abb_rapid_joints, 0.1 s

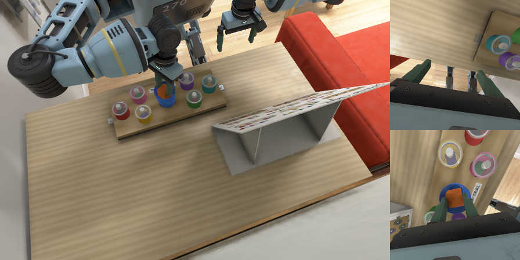R joints 119 50 -91 141 -95 99 -20, 344 -214 102, 6 -17 -98, -93 -36 1, 36. L joints 115 27 -78 134 -86 100 -82, 319 79 141, -1 0 -100, -16 -99 0, 110. Torso joints 364. Base. Camera 784 -329 732, -37 19 -91, 48 88 -1
T_ROB_R: MoveAbsJ [119.4,49.8,-91.1,141.1,-94.7,99.2,-20.3], vmax, fine, tool0;
T_ROB_R: g_MoveTo 35.9;
T_ROB_L: MoveAbsJ [115.3,26.9,-78.2,134.1,-85.8,99.7,-81.8], vmax, fine, tool0;
T_ROB_L: g_MoveTo 109.5;
Set_torso [364.1];
Set_base [0.0,0.0,0.0];

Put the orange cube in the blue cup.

T_ROB_R: MoveAbsJ [116.9,49.7,-93.4,140.9,-98.9,97.8,-20.3], vmax, fine, tool0;
T_ROB_R: g_MoveTo 0.0;
T_ROB_L: MoveAbsJ [115.0,27.0,-78.5,134.1,-86.1,99.6,-82.0], vmax, fine, tool0;
Set_torso [365.6];
